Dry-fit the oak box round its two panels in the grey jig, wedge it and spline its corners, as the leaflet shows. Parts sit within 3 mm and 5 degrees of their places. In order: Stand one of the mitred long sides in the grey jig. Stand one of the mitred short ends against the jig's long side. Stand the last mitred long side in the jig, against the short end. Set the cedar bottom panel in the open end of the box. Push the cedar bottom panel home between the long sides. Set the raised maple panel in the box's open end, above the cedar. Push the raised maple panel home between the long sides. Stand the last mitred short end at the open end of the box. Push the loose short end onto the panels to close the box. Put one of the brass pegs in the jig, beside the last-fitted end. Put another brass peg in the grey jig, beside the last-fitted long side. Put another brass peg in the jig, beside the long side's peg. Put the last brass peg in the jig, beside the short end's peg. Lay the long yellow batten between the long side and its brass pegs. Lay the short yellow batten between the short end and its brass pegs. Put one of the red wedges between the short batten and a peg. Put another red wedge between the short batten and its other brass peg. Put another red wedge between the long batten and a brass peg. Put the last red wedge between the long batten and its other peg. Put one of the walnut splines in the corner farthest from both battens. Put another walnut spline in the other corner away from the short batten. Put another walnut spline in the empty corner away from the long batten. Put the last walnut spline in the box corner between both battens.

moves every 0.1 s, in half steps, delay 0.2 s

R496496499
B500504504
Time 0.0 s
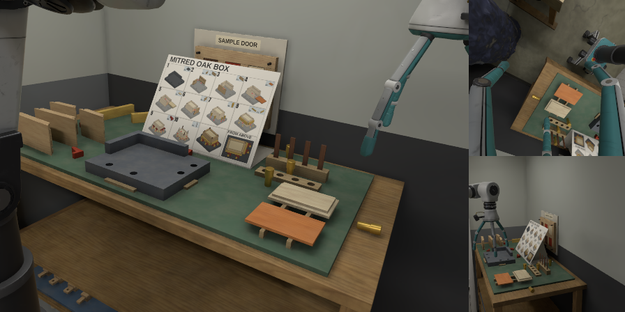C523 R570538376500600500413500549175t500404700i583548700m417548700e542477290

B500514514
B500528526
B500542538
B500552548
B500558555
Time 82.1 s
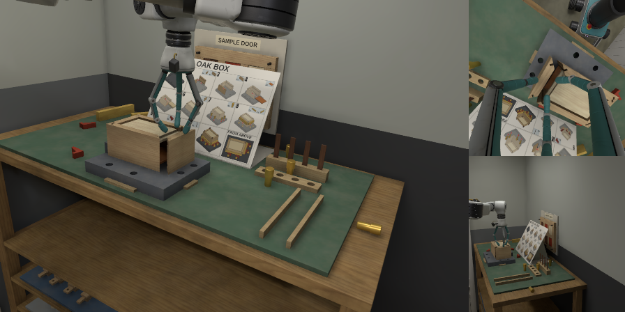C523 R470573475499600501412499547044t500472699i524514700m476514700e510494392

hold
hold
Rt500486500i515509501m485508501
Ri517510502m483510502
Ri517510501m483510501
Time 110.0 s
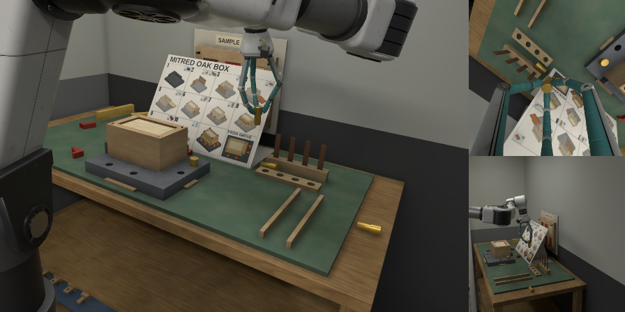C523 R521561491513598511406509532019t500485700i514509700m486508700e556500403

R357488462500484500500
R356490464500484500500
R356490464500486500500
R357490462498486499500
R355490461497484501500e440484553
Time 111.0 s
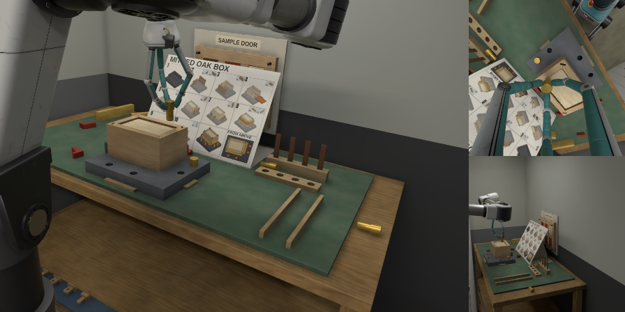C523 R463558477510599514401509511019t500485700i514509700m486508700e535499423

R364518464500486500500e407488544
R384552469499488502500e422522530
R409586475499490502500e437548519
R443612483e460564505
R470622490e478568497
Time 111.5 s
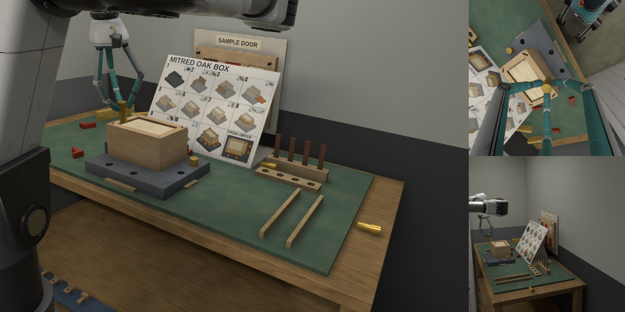C523 R435561470509598515400509502019t500485700i514509700m486508700e516495433

R487610494502498501500
R495586496
R497552497
hold
R499508497
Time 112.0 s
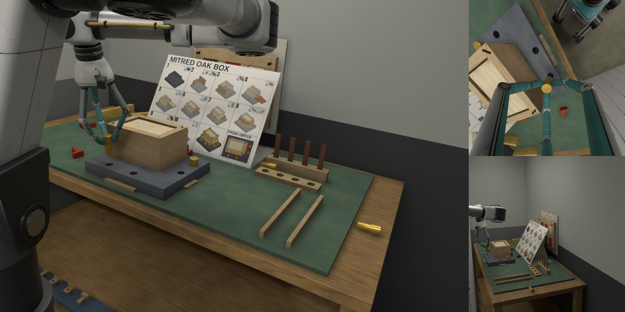C523 R428583468509599515400509499019t500485700i514509700m486508700e510507433

hold
hold
hold
hold
hold
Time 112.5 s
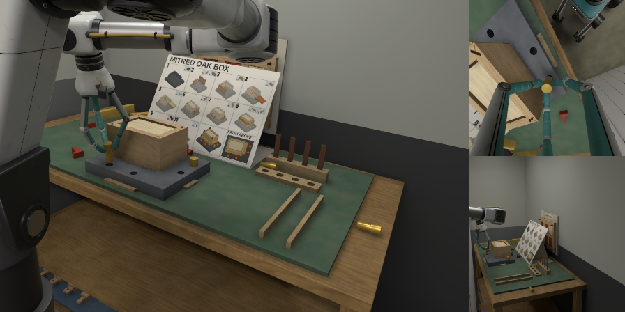C523 R428586468508599515400509499019t500485700i514509700m486508700e510509433

hold
R498502499497500501500
R497508501496500505500
R499512502496500505500
R500514500
R498516499
R497522497
R497528497
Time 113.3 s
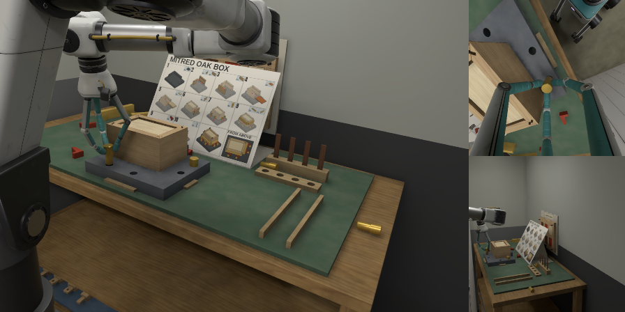C523 R428589469506599513400506499019t500485700i514509700m486508700e511511432

R497530497
R496528499
R496522499
R498514499
R499506497
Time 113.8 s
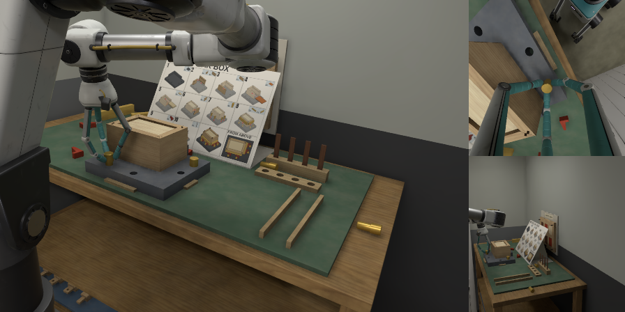C523 R428594469506599513400506499019t500485700i514509700m486508700e511513431

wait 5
R499498497
hold
hold
Rt500500499i500499500m501500500
Rt500499500i500499500m501500500
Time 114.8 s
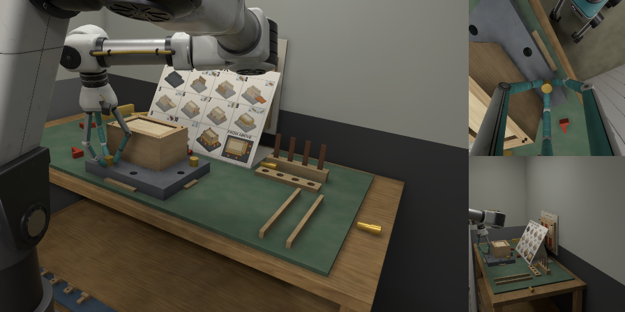C523 R428596468506599513400506498021t500484699i515509700m485509701e511515431

Ri501500500m499500500
R499494497t500499500i501501499m499501499
R499474497t500498500i502501500m498501500
R497444497t500497500i502502500m498501500
R497408497t500492500i506504500m494503500
R497380497t500494500i505503500e508434513
R504362499500502500500m497502499
R518360502502504501500
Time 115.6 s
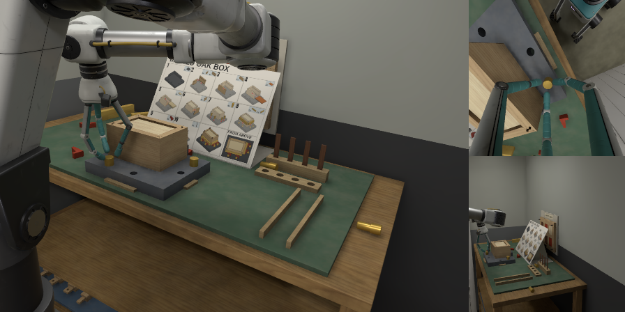C523 R428589468506599513400506499030t500479700i518511700m481511700e511511432

R554386508506512502500
R590420514511520504500
R620464520514528507500
R636496523516532508500i500499499
R640518524518534510500
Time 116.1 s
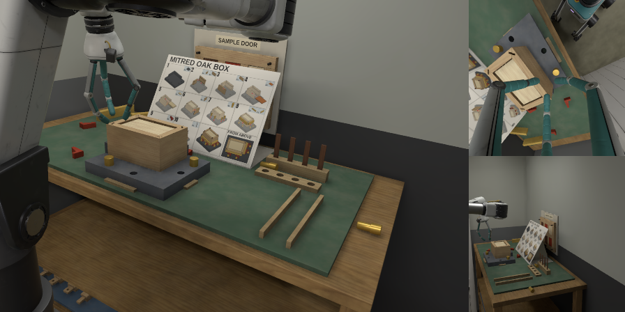C523 R438564470505598517400504506037t500475700i521513700m478513699e524498429

R641526525518532510500
R641530525518532510500e613518405
R641530525518532510500
R640530524517532512500
R640530524517532512500
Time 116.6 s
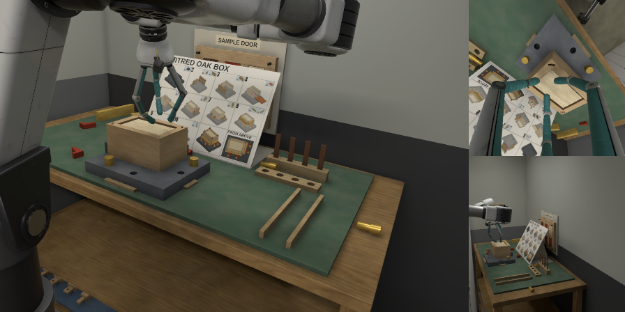C523 R467568477503596528404495528037t500475700i521512699m478513699e547502412

R641530525517532512500
R643530526518532515500
R643528526518530515500
R641530525518530517500e556500399
R640536524518530517500
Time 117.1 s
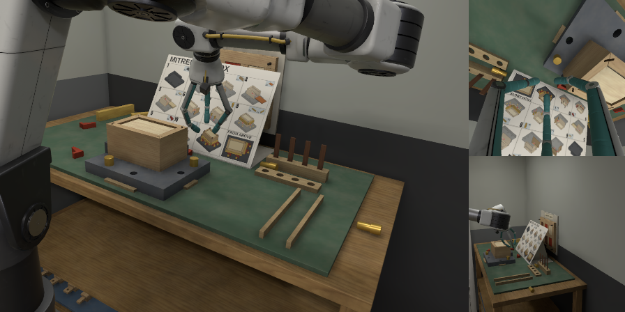C523 R492574482501593537413483546037t500475700i521512699m478513699e560505395

R633548524516528516500
R616570520514524513500
R590590516511518510500
R556592509508512507500
R528580503
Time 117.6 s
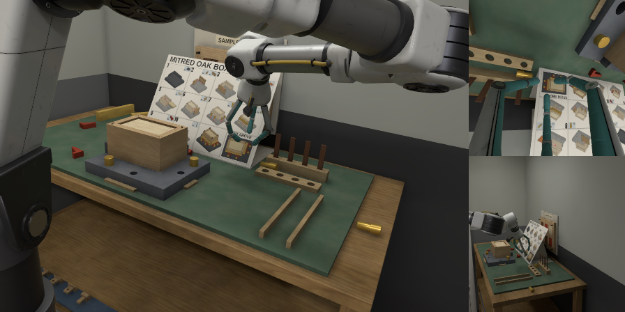C523 R520582488499588547426468559037t500475700i521512699m478513699e569507378

R511552499
hold
R499508497
hold
hold
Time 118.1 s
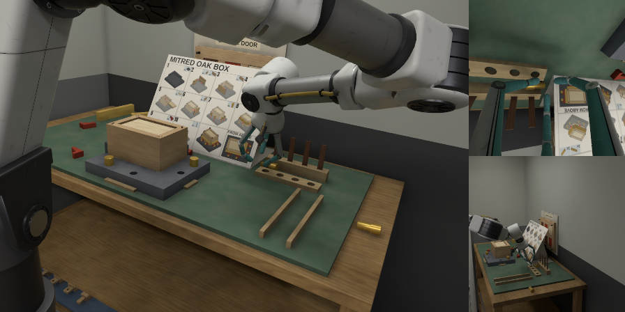C523 R528597490499587550431463562037t500475700i521512699m478513699e569512374

hold
Rt500512499i485492496m497502500
Rt500519495i484491495
Rt500519494i484491494
Rt500518493i485491493
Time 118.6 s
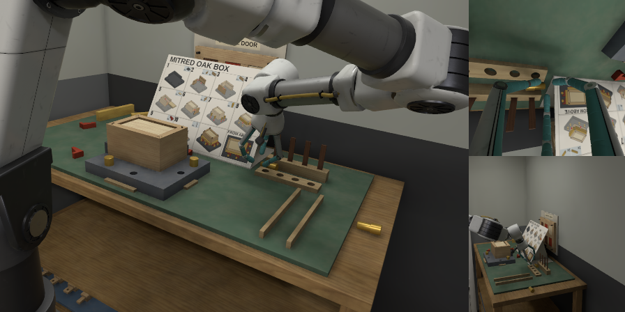C523 R528597490499587550431463562026t500483699i513507697m476514700e569512374

Rt500518492i485491492
Rt500518492i486490492
Rt500517491i487488492
Rt500517491
Rt500517491
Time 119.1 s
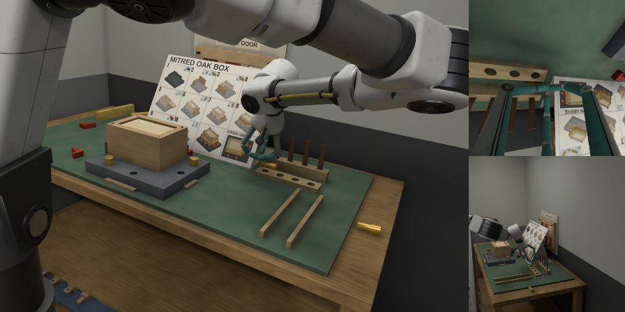C523 R528597490499587550431463562014t500502691i500509693m475515700e569512374

Rt500517491
Rt500517491
Rt500517491
Rt500517490
hold
hold
Rt500517490
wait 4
R491480497497506503500
R486464493491512508500
R472466488480524514500e495482526
R461480485471534522500e488486540
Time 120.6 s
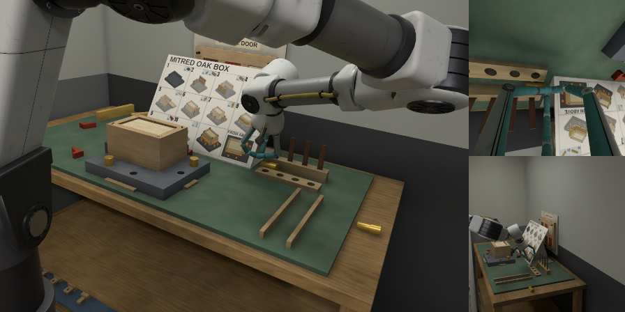C523 R528597490499587550431463563019t500506689i499513693m475515700e569512374

R451496481464544526500
R450502479460548524500
R448504478459550522500
R451506477460548518500
R456506481465540516500
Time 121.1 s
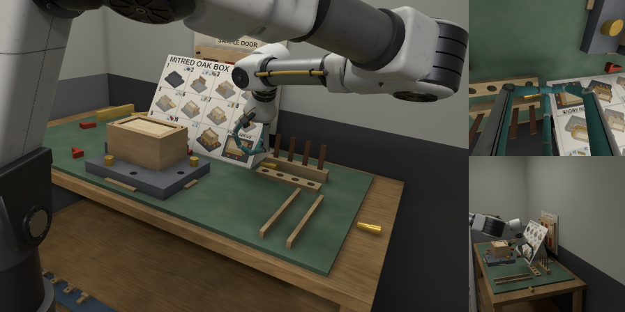C523 R521594486496594533453469583019t500506689i499513693m475515700e566510382

R467502485473532510500t500516490
R479500488483520507500
hold
R495498496496504501500
hold
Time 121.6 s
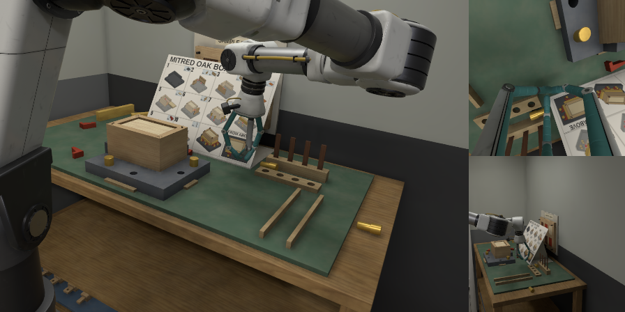C523 R513596481492599513480486597019t500507688i499513693m475515700e561511391

hold
hold
Ri522499506m485509501
Rm483510502
Rt500514492i522500505m483510501
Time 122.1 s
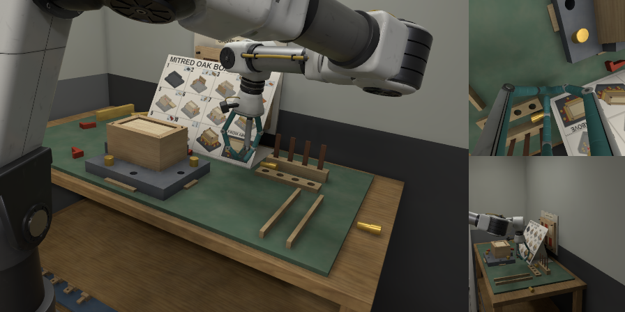C523 R512596481492599511482487598020t500507688i499513693m475515700e561511392

Rt500511495i518508504m482510500
Rt500510495i517510503m482510499
Rt500510495i517510502m486508500
Rt500510494i514508500m490505500
Ri513507498m493504500
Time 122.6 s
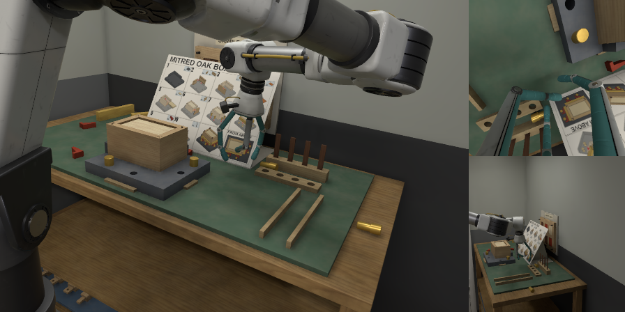C523 R512596481492599511482487598074t500530675i532519701m446531701e561511392

Ri512507498m493504500
Rm494504500
Rt500501500m494504500
Rm494503500
Rm494503500
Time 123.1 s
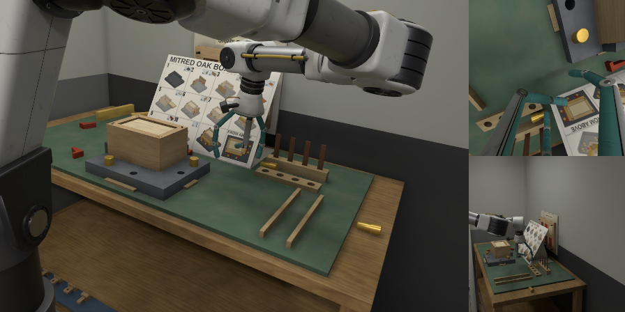C523 R512596481492599511482487598107t500540669i553531700m432539701e561511392

Rm494503499
Rm494504499
Rm494504499
Rm495503499
hold
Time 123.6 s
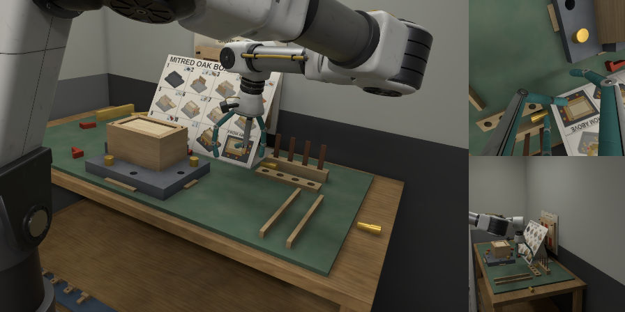C523 R512596481492599511482487598116t500541669i554531700m422545700e561511392

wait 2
R493510508
R489524515
R488532517500498500500m499500500
R489532513
R493528508
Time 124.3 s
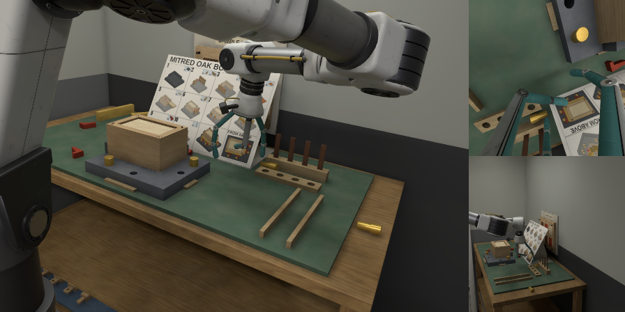C523 R512598482492599511482487598120t500541669i554531700m417548700e560512393

R495524502
R501518498
R504514493
R514508490
R522502484
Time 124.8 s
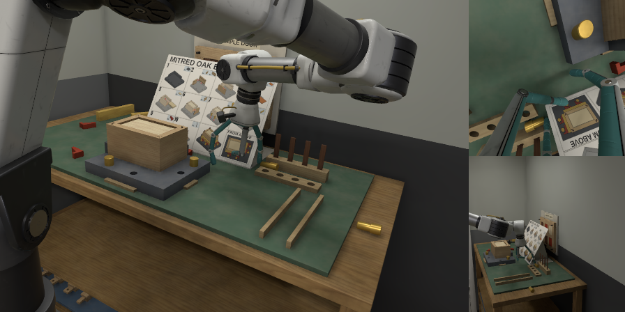C523 R511604484492599511481487597120t500541669i554531700m416548699e557515395

R530498481
R536496476m499499500e522486472
R538498475
R543498474m498498500
R543498472
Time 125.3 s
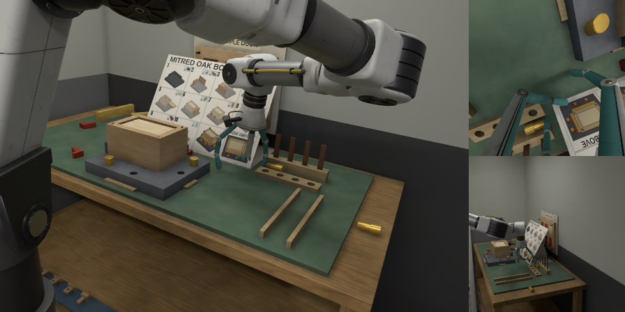C523 R515605481492599511481487597120t500541669i554531700m417548700e560515391

R543496472m499499499
R541496472m500500499
R541496474m500502499
R541498472m500503500
R543498472m500503500
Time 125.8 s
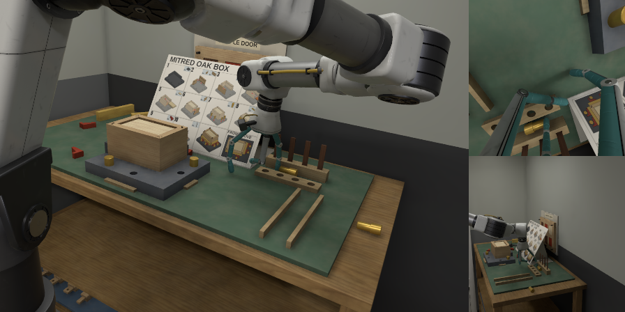C523 R524605476492599511481487597120t500541669i554531700m416547699e564512385

R543498472
R543498472m499498501
R541498472m498495501
R541496472m497493501
R541496474m498494500
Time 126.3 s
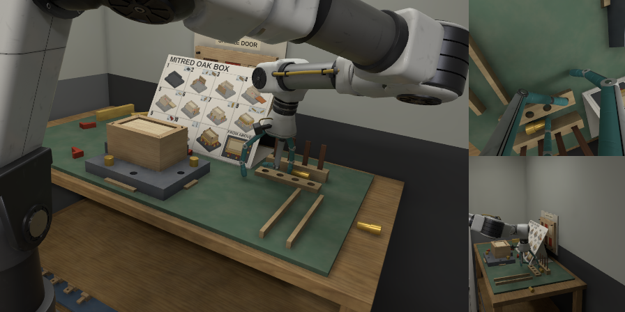C523 R533605471492599511481487597121t500541669i554531700m417551699e568510378

R543496474m499497499
R543496474m501502498
R543498472m501507498
R541498472m501509498
R538498475m499508499
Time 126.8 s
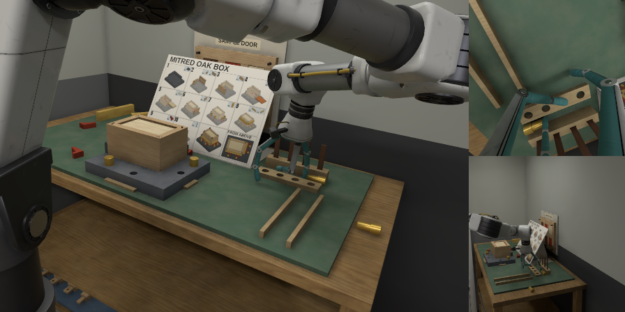C523 R542605466492599511481487597119t500541669i554531700m416544700e571508372

R525496481m499503500
Rm499496502
Rm498489503
R499498497m497486503
Rm497486502
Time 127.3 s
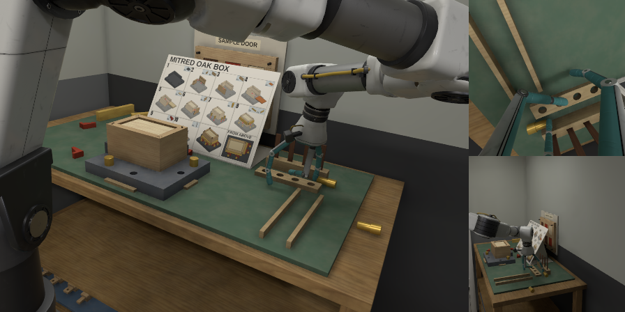C523 R549605462492599511481487597121t500541669i554531700m418554699e573506367

Rm499493500
Rm496506496
Rm501515496
Rm501511497
Rm502503500
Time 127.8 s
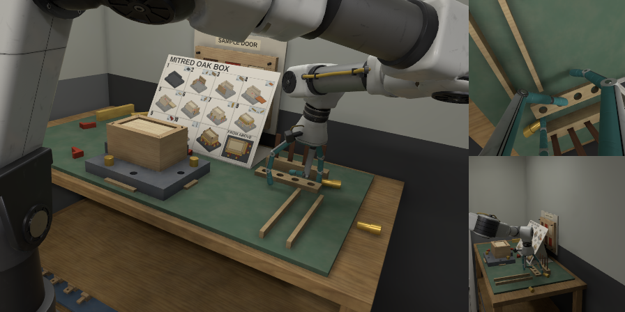C523 R550605462492599511481487597119t500541669i554531700m414539701e573506367

R496496499m501498501
R493486502e501490503
R490470503
R490442505
R491414501
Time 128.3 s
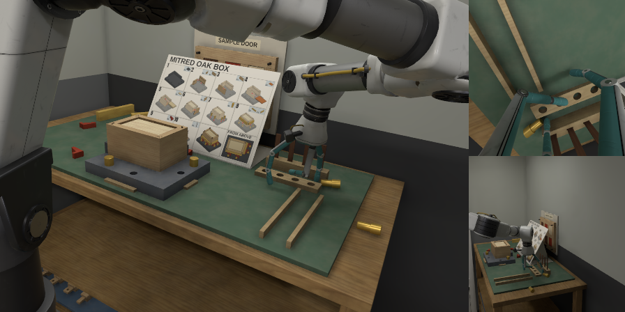C523 R549604462492599511481487597120t500541669i554531700m416549699e573506367

R498388499499508502500
R506372502499516504500
R519390506495538509500
R532424511491562514500
R544456515488580517500
